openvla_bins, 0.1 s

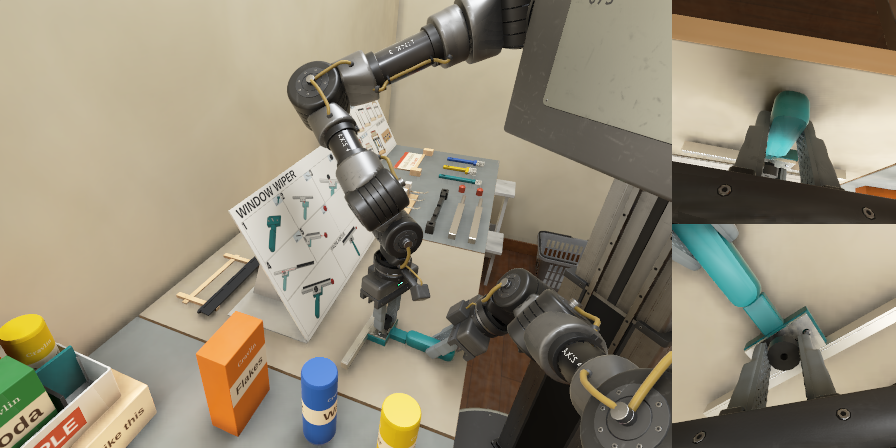R 99 192 779, -2 86 50, -75 31 -58, 27. L 193 234 745, -51 56 65, -48 44 -76, 25. Base. Camera 594, 2 -86 -51

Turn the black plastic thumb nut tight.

128 128 128 127 163 148 0 128 128 128 128 128 128 3 128 128 128
